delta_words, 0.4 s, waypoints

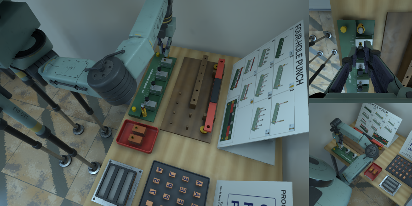R 4 582 626, 0 100 0, 95 0 -32, 14. Base. Camera 687, -6 85 52, 100 7 0

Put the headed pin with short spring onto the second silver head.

R left 1 down 10 near 2 tipaway 0 close 14 B501500500
